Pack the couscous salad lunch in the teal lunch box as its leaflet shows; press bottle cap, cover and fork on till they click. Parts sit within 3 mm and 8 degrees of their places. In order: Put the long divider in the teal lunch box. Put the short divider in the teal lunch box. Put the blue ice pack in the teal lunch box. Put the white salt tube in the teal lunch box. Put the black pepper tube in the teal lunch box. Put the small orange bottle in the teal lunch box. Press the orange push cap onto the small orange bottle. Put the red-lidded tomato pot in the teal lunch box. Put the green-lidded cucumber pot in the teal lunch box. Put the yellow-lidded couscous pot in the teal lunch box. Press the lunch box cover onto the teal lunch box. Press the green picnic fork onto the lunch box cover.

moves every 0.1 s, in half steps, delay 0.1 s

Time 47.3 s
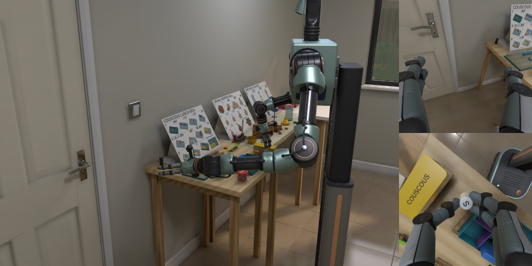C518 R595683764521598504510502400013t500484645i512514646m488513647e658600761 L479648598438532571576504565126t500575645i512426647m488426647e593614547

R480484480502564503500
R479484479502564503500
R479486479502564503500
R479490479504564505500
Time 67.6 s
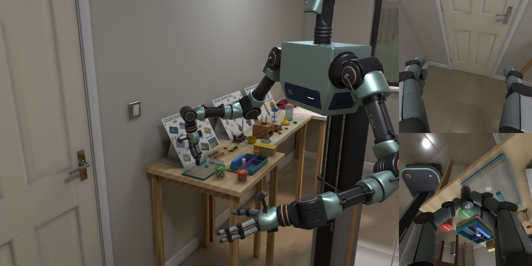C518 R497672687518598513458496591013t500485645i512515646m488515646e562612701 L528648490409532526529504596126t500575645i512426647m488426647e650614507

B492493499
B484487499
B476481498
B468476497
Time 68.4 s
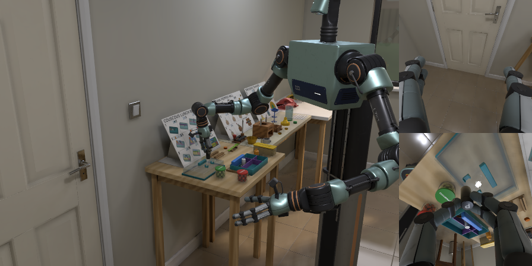C518 R512672712518598513459496591013t500485645i512515646m488515646e576611724 L540648514409532528530504595126t500575645i512426647m488426647e663613527

B448459496
B445457496
B445457496
B446457496
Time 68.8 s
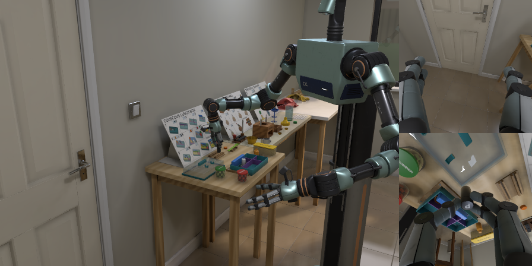C518 R527672738518597513460496592013t500485645i512515646m488515646e591611748 L553649539410532529531504595126t500575645i512426647m488426647e676613552

B448459496
B450461497
B454465497
B458468497
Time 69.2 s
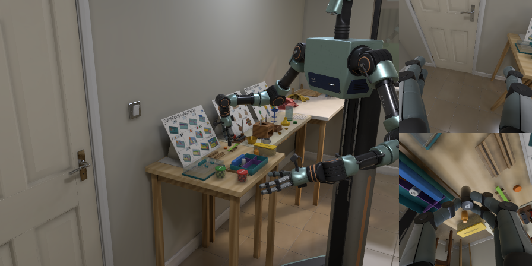C518 R543672764519598512461496592013t500485645i512515646m488515646e607612773 L567648565410532529532504595126t500575645i512426647m488426647e690614576

B465472497
B470476498
B477482498
B485488499
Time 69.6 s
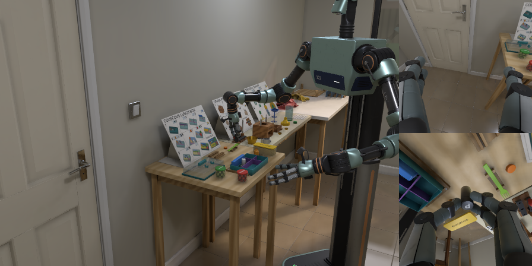C518 R554672781518598512462496592013t500485645i512515646m488515646e619612791 L577648582410532530533504594126t500575645i512426647m488426647e700614593

B492494500
hold
hold
hold
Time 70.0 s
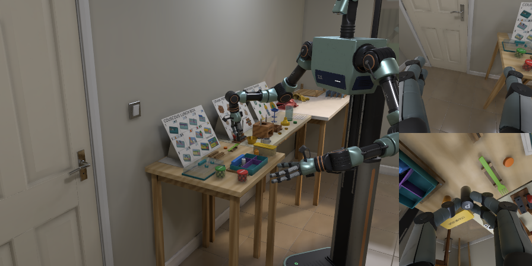C518 R556672784519598512462496592013t500485645i512515646m488515646e622612795 L578648585410532530533504594126t500575645i512426647m488426647e703613598

hold
hold
hold
hold
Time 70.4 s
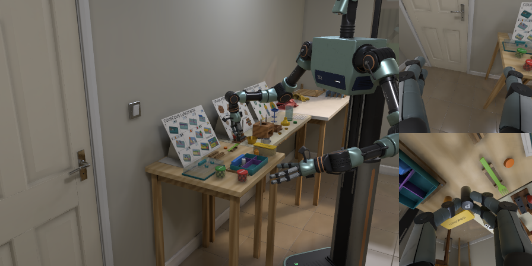C518 R556672783519597512462496592013t500485645i512515646m488515646e622612795 L578648584410532530533504594126t500575645i512426647m488426647e703613597

hold
hold
R502498496500502500500
R507498482500514500500
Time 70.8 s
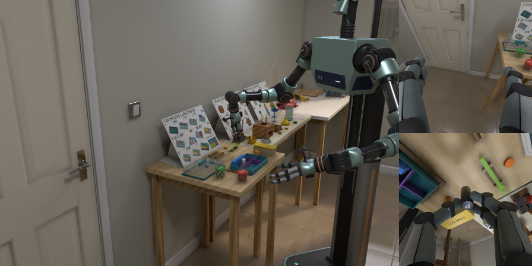C518 R556672783519597512462496592013t500485645i512515646m488515646e622612795 L578648584410532530533504594126t500575645i512426647m488426647e703613597

R511500461498528501500
R514502443498540501500
R518502431498548501500
R517500424498554501500
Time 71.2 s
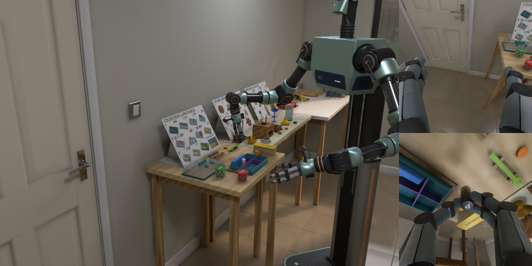C518 R558673774520598507484496599013t500485645i512515646m488515646e623614792 L578648584410532530533504594126t500575645i512426647m488426647e703613597

R518502418498558501500
R519502417500560500500
R520502421500558500500
R518504428498556501500
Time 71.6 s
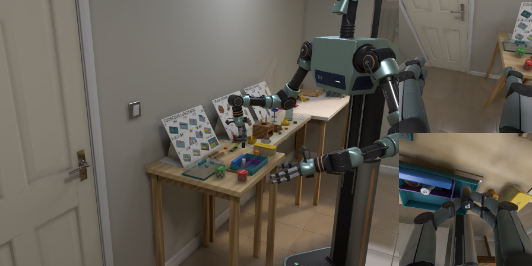C518 R561673756521598498527496596013t500485645i512515646m488515646e625619783 L578648584410532530533504594126t500575645i512426647m488426647e703613597

R517506434497554500500
R513508447499548498500
R509512463499542498500
R506518478500534500500
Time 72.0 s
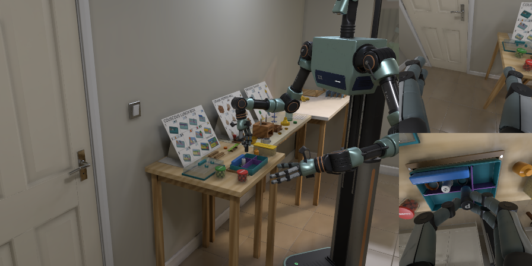C518 R564675743519598490561497580013t500485645i512515646m488515646e628623775 L578648584410532530533504594126t500575645i512426647m488426647e703613597

R504520492500522500500
R504514499500510500500
R503504500
R501500502500500500500
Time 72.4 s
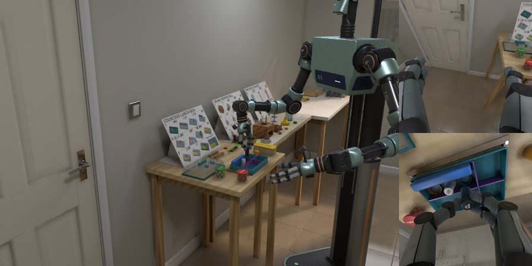C518 R565679740517598487571497570013t500485645i512515646m488515646e630624773 L578648584410532530533504594126t500575645i512426647m488426647e703613597

R501498502
hold
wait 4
R501508504502502503500
R500518507505502504500
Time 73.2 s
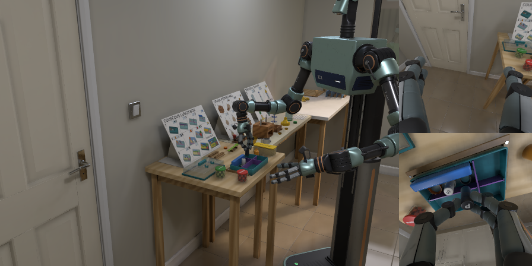C518 R565679740517598487571497570013t500485645i512515646m488515646e630624773 L578648584410532530533504594126t500575645i512426647m488426647e703613597

R502530506505500504500
R502536503
R503538500
R503538500
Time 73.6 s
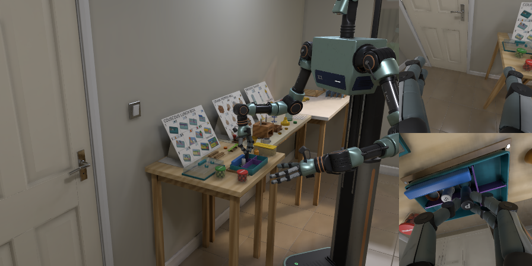C518 R564685741515598490571496570013t500485645i512515646m488515646e631624771 L578648584410532530533504594126t500575645i512426647m488426647e703613597

R501530502
R501522502
R501514502
R501510502
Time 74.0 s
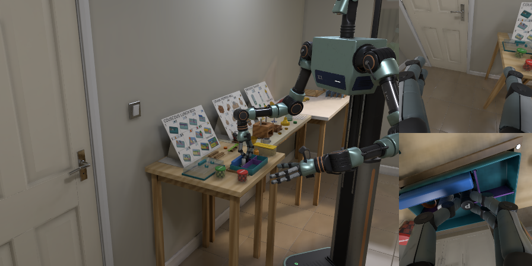C518 R565692741515598490571496570013t500485645i512515646m488515646e632625770 L578648584410532530533504594126t500575645i512426647m488426647e703613597

hold
R501502502
R501500502
hold
